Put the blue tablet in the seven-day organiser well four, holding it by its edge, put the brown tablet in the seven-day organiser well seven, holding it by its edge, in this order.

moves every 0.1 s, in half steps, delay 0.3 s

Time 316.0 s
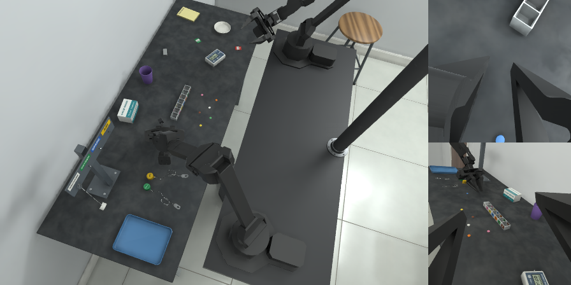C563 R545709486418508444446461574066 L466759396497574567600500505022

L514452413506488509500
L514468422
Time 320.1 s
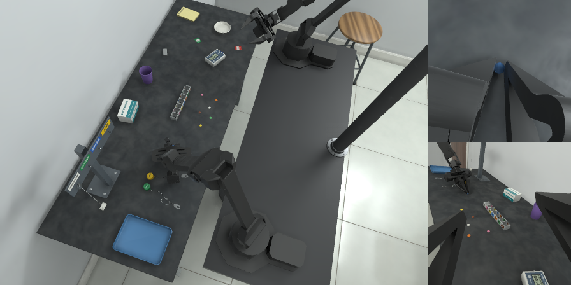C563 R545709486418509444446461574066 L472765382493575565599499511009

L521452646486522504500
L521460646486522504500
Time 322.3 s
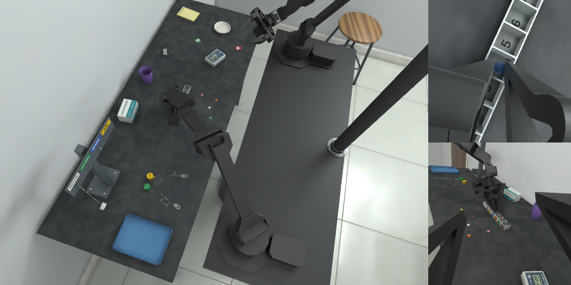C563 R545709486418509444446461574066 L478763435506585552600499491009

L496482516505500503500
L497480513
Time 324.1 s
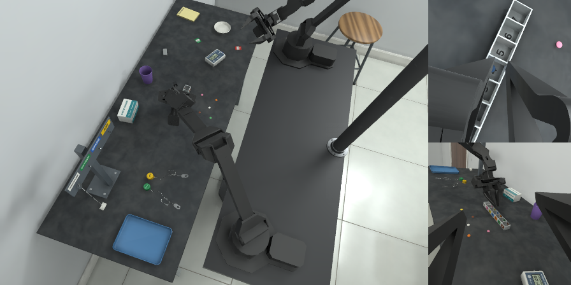C563 R545709485417509444446461574057 L478756435507580560600499490024

R413554395513486463500 L502370408524496506500
R414560389514484461500 L504374393526496505500
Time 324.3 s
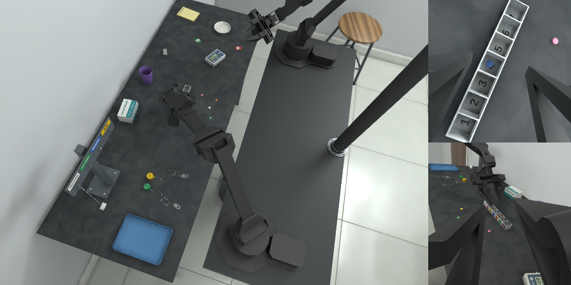C563 R542711482418513444444462573026 L479754433507580560599498490052

R415562393514484461500 L506382384526496503500
R418562396514484461500 L509388379526496503500
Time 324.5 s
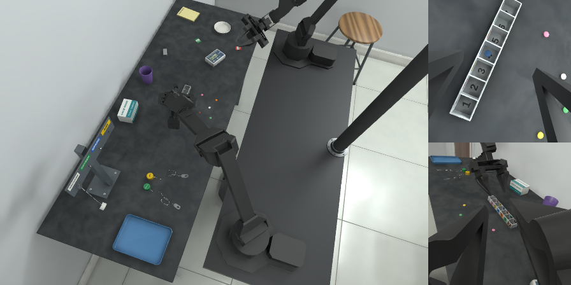C563 R535715475422522442438465570022 L480748427507578562599499490066

R421562401515484463500 L512394377528496503500
R422562403515484465500 L516398375528496503500
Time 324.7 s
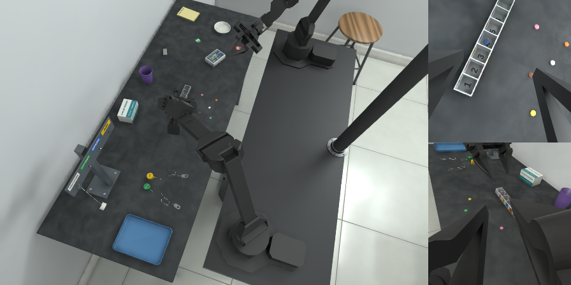C563 R527721465429535439430472566022 L481741416507574567599500489066

R422566403512482470500 L518404377525496501500
R422570403507482471500 L521408380523496502500
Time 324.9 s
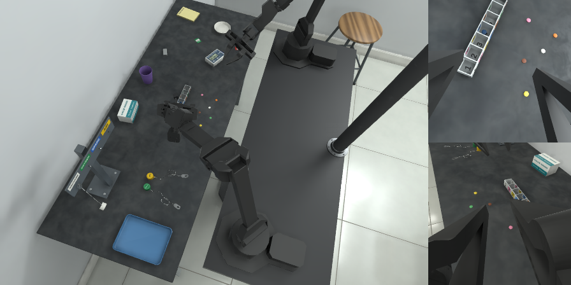C563 R522727457436545438425478562022 L482736406508571570599500489066

R424576403503482474500 L521418395519496501500
R426582404503482474500 L518430414517498502500
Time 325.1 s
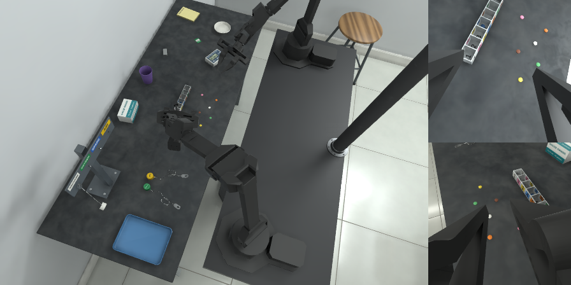C563 R517731452442552438421483560022 L483733399507568573599500490066

R434580408506482478500 L512444445
R442574418509484479500 L506458469
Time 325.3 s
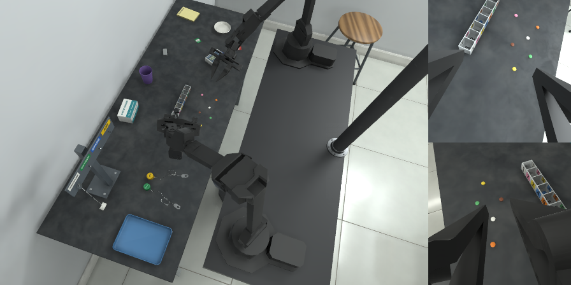C563 R511737445449558436418490556022 L485728390507564576600500491066

R457560433512486484500
R468544451511490489500
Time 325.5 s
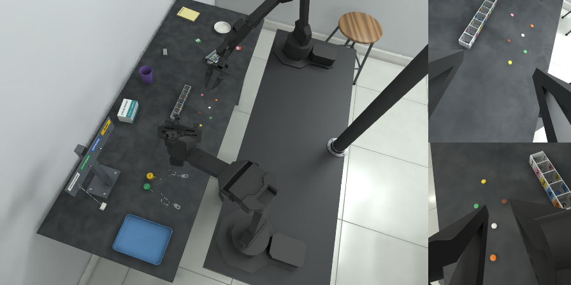C563 R506744438456562435415496553022 L486725383507562578600499491066

R478528466509492495500
R484514478504496501500
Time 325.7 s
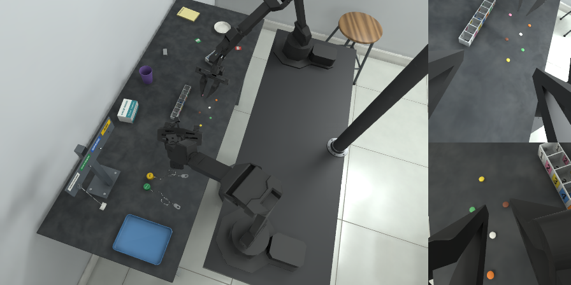C563 R502751432463567435413501550022 L486724381507562578600499491066

L502468499
R489492491
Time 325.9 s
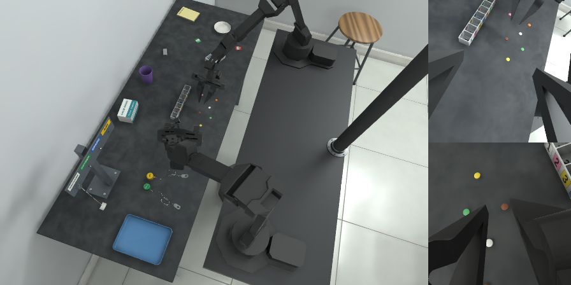C563 R500756429467571437412503548022 L486724381508562578600499491066

hold
hold
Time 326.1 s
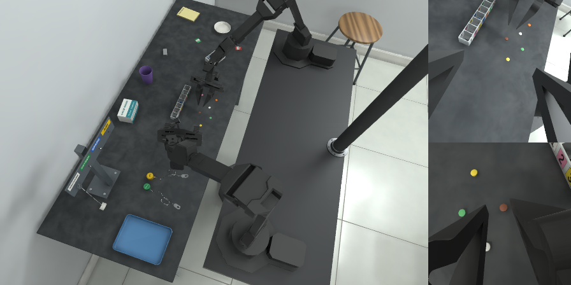C563 R499758428469572438412502547022 L486724381508562578600499491066

R489502489
R486520485499500504500
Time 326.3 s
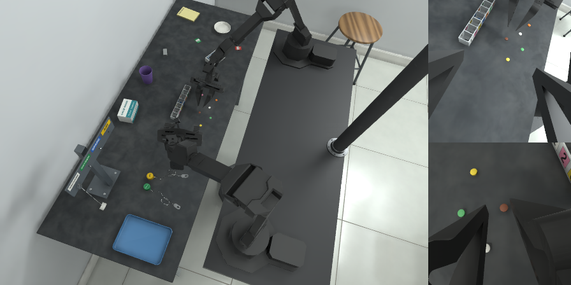C563 R499759428469572438412502547022 L486724381508561579600499491066

R485530483
R485530483
R485520483
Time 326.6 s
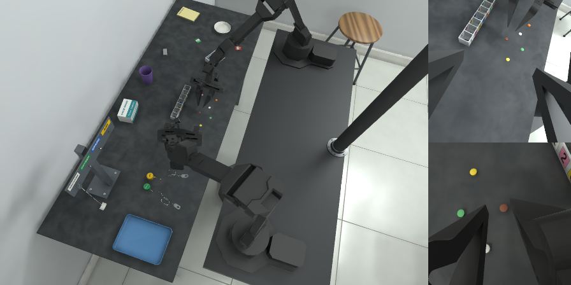C563 R499759428469572438412502547022 L486724381508561579600499491066

R486510485
hold
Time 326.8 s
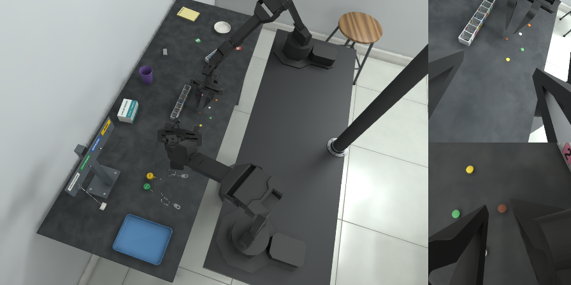C563 R499763427469572438412502547022 L486724381508561579600499491066

R489492491
hold
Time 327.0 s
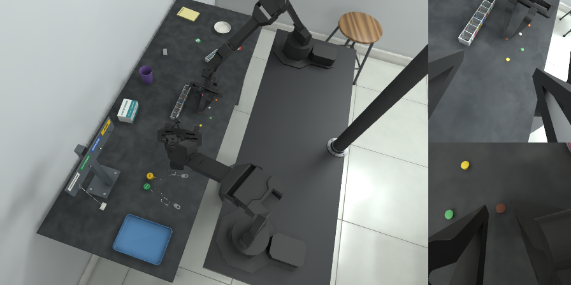C563 R498766426469572438412502547022 L486724381508561579600499491066

hold
R492486492499500504497
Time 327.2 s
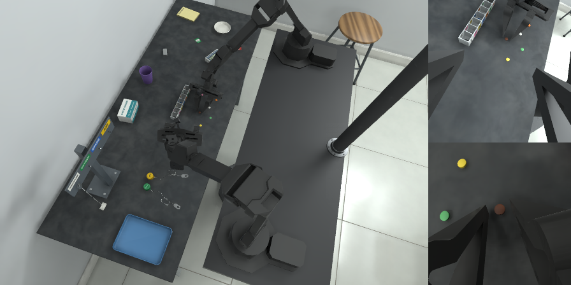C563 R498767426469572438412502547022 L486724381508561579600499491066

hold
R492486492499500502497
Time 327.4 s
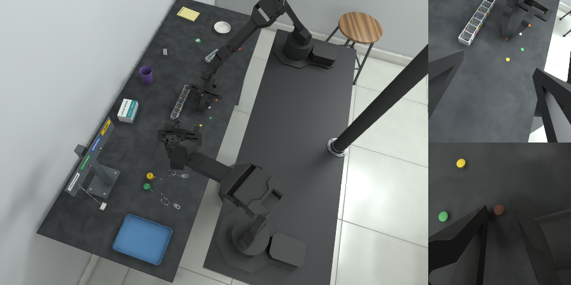C563 R498767426469572438412502547022 L486724381508561579600499491066

hold
R492486492499500502497
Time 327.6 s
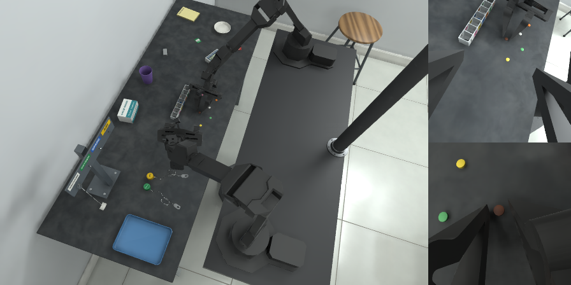C563 R498767426469572438412502547019 L486724381508561579600499491066

hold
R492486492497498505497
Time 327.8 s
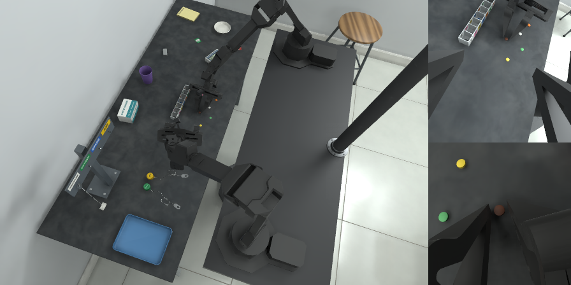C563 R498767426469572438412502547016 L486724381508561579600499491066

hold
R494486493497500503497
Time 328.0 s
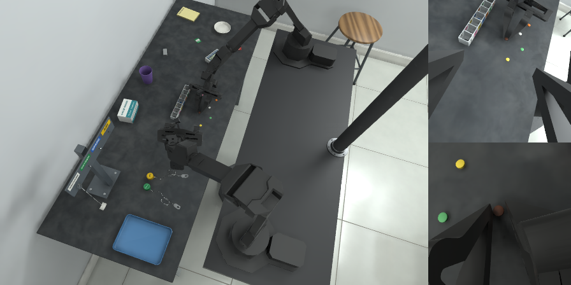C563 R498767426469572439412502547013 L486724381508561579600499491066

R494486493499500502500
hold
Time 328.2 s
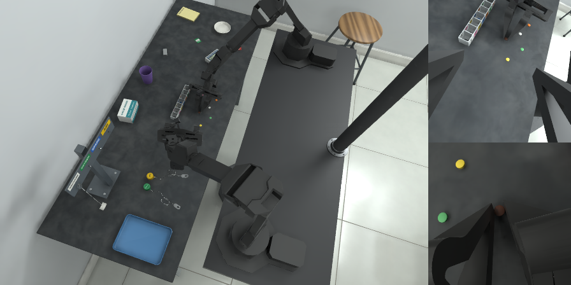C563 R498767426469572438412502547010 L486724381508561579600499491066

hold
R488462501
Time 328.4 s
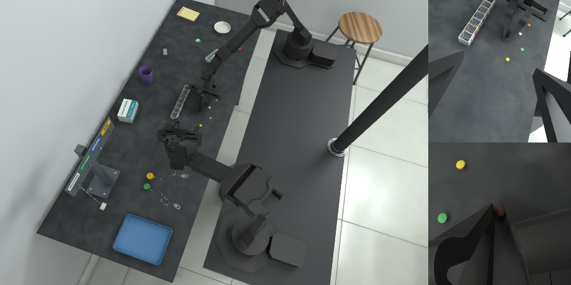C563 R498767426469572438412502547009 L486724381508561579600499491066

R479420514500498506500
R470390533506496507500
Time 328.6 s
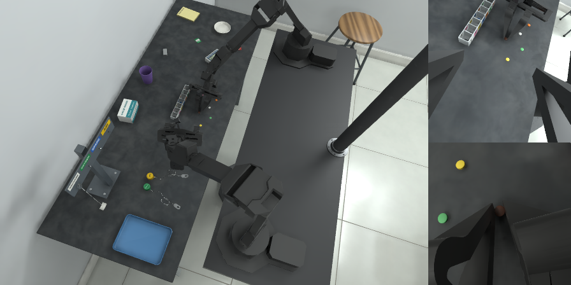C563 R498767426469572438412502547009 L486724381508561579600499491066

R455374556512494507500
R449378570519492503500
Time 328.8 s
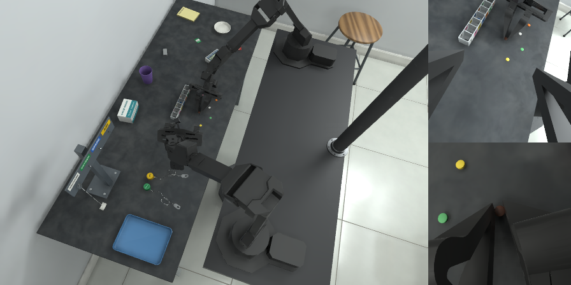C563 R498767426470573439412503547009 L486724381508561579600499491066

R452406582529490498500
R456434589533490493500
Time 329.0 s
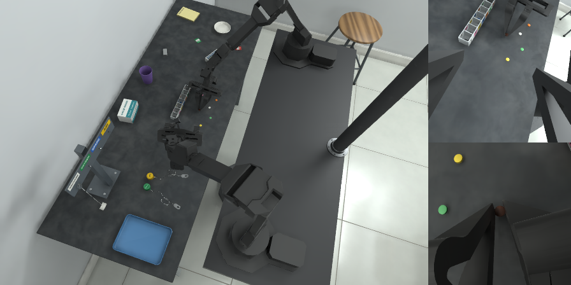C563 R498764429472575441411503546009 L486724381508561579600499491066

R455450593537490490500
R452464592535492491500
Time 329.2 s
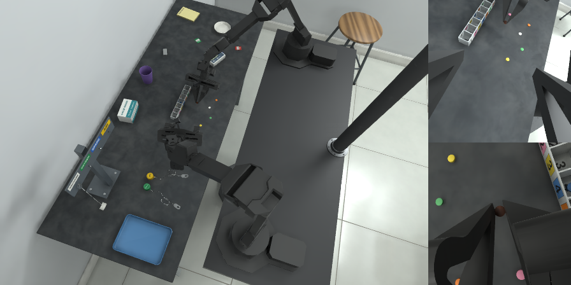C563 R494758436476581447410503544009 L486724381508561579600499491066

R453480587531494492500
R459496569523494494500
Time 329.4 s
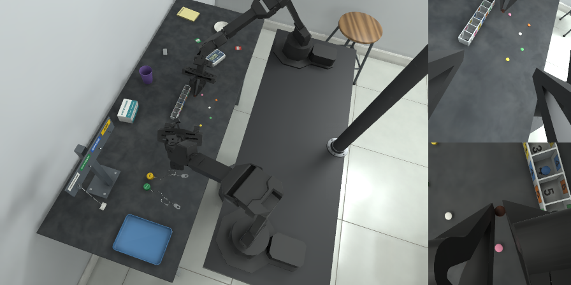C563 R492755443481587454409502542009 L486724381508561579600499491066

R468504542516496498500
R474506518
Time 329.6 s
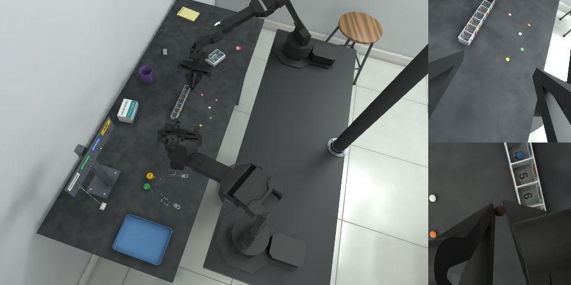C563 R489754449484590460409501540009 L486724381508561579600499491066

R481506499
R483500492
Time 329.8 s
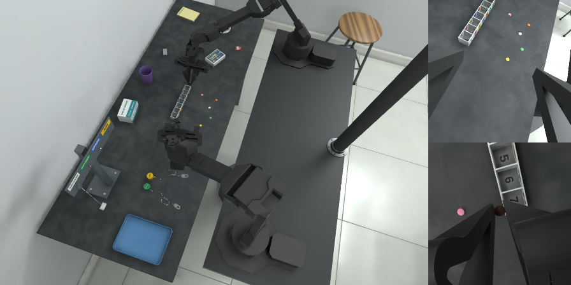C563 R486755455487594467408501539009 L486724381508561579600499491066

hold
hold
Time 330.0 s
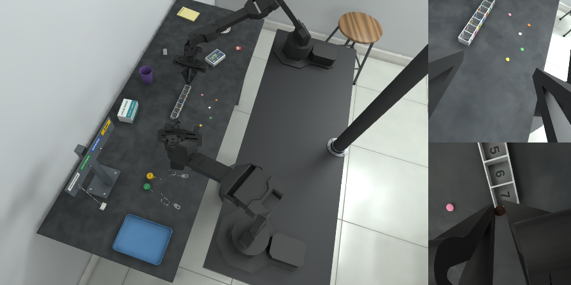C563 R485757456487594469408500538009 L486724381508561579600499491066

hold
hold
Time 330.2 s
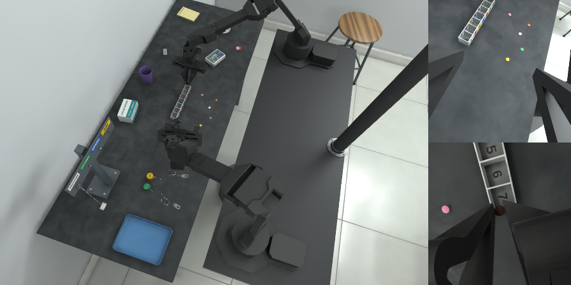C563 R485758455488594469408501539009 L486724381508561579600499491066

R489496491
R488506487497498505500
R485514483
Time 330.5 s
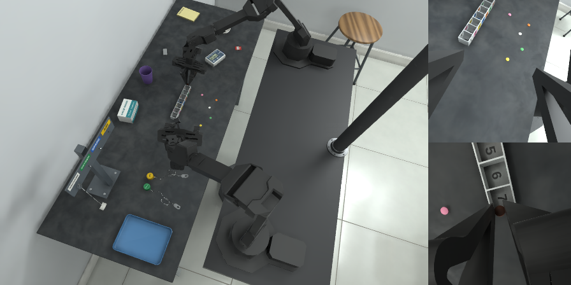C563 R485758455488594469408501539009 L486724381508561579600499491066

R483514484497498505500
R484508486
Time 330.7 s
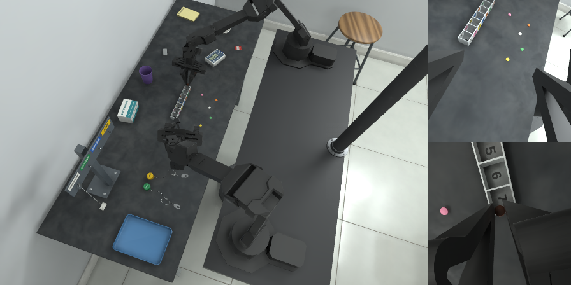C563 R485760455488594469408501538009 L486724381508561579600499491066

R486502487
R487494489
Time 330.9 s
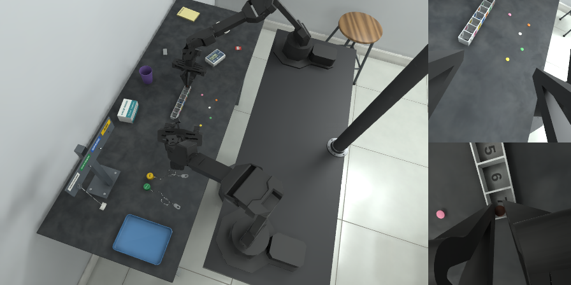C563 R484762454488594469408501538009 L486724381508561579600499491066

hold
hold
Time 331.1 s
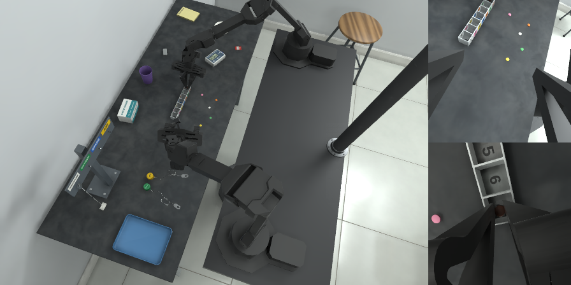C563 R484764454488594469408501538009 L487724381508561579600499491066

hold
R489484491497500505503
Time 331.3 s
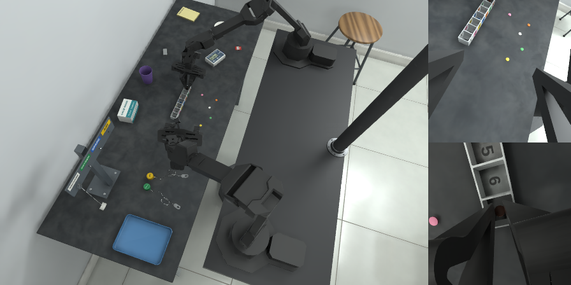C563 R484765454488594469407501538009 L487724381508561579600499491066

hold
R489478491498500507500
R485446492498498509500
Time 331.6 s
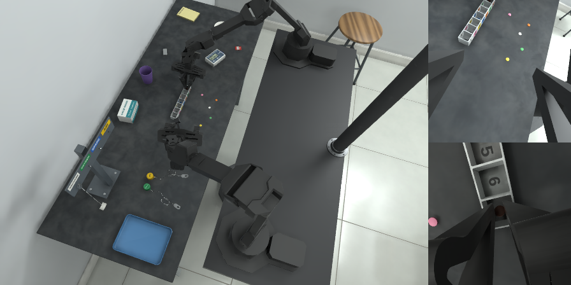C563 R484765454488594469407501538009 L487724381508561579600499491066

R486410494495498514500
R490386501486500516500
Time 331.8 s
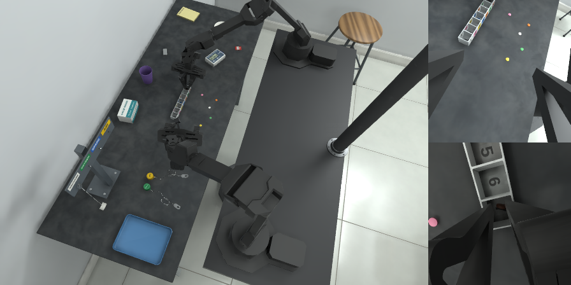C563 R484765454488594469408501538012 L487724381508561579600499491066

R491370506476502519500
R492384510478504518500
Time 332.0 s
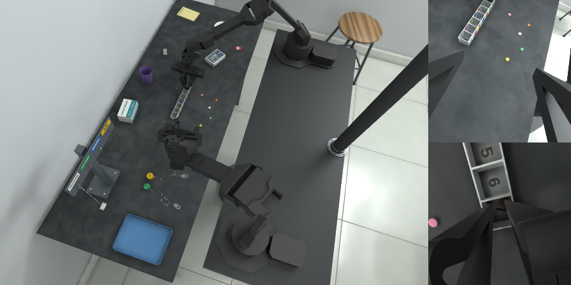C563 R484765454489594469407501538012 L487724381508561579600499491066

hold
hold
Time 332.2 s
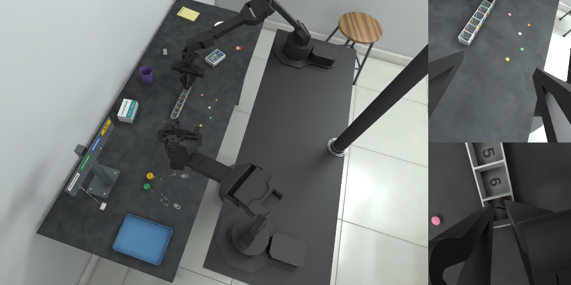C563 R484760453488593466407501537012 L487724381508561579600499491066

hold
R497426505487506514540
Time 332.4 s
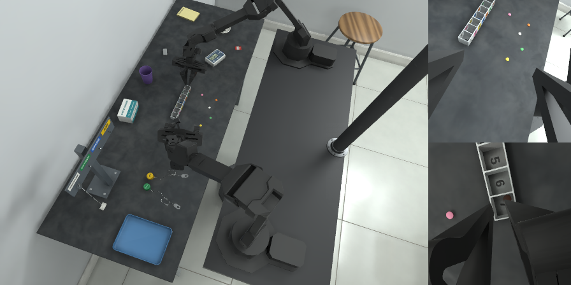C563 R484756454486591462407501537012 L487724381508561579600499491066

R505408511480512518540
R510394522471520524540
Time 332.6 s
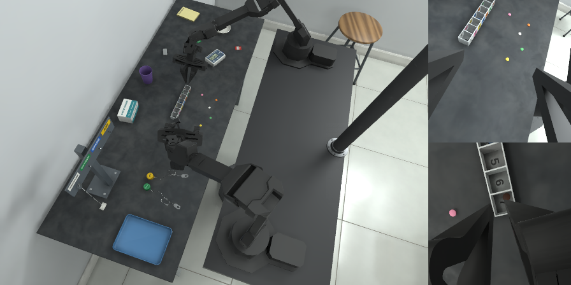C563 R485754455485591461408501539012 L487724381508561579600499491066

R515392531466526528520
R519398538464528528500
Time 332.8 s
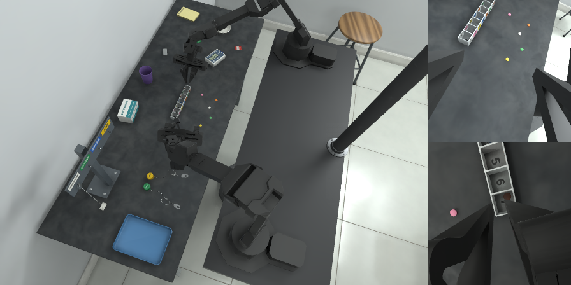C563 R485754455485590460408502539014 L487724381508561579600499491066

R524404543464530528500
R527410546464532528500
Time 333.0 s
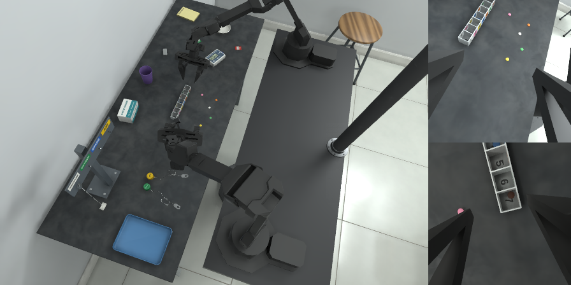C563 R487749456479586454410501543064 L487724381508561579600499491066

R530414550464532526500
R535418553468532525500
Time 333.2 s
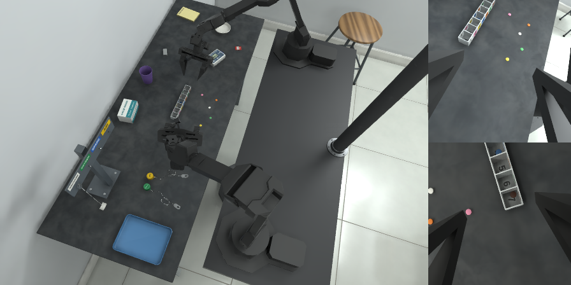C563 R489745459471580448413501549065 L487724381508561579600499491066

R537422552471530522500
R526434541478522518500
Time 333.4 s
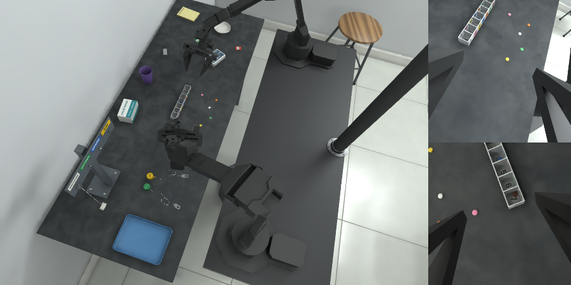C563 R491742461465575444416501554065 L487724381508561579600499491066

hold
R504458514
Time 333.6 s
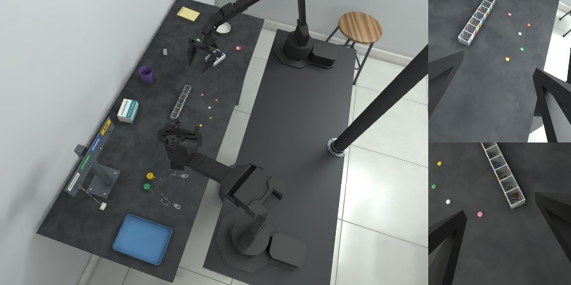C563 R494738465457568441420502560065 L487724381508561579600499491066

hold
hold
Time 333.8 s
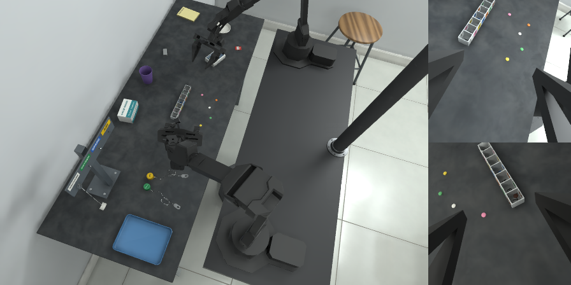C563 R497735469451563440424503565065 L487724381508561579600499491066

hold
hold
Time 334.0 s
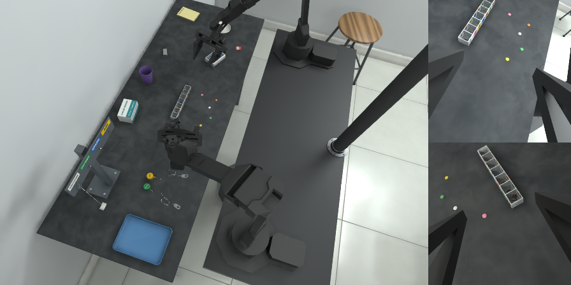C563 R498735470449561439425504567065 L487724381508561579600499491066

hold
hold
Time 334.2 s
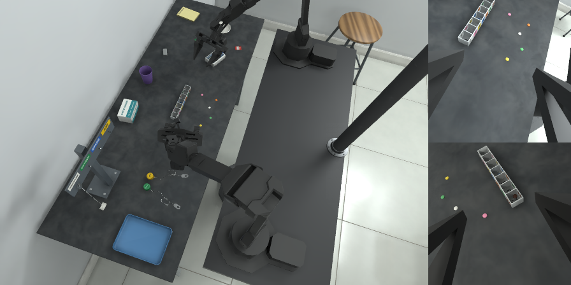C563 R498735470449561439426504567065 L487724381508561579600499491066

hold
hold
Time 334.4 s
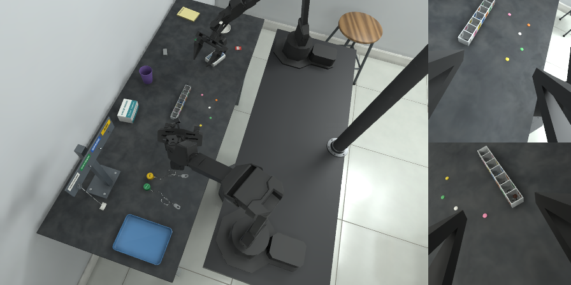C563 R498735470449561439426504567065 L487724381508561579600499491066

hold
hold
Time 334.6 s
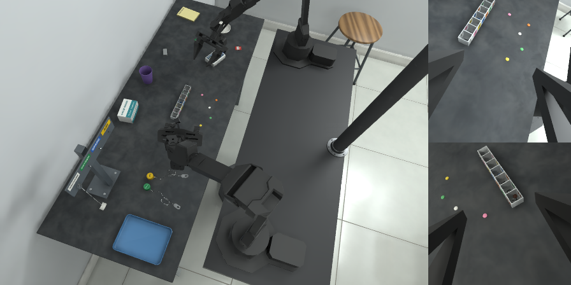C563 R498735470449561439426504567065 L487724381508561579600499491066

hold
hold
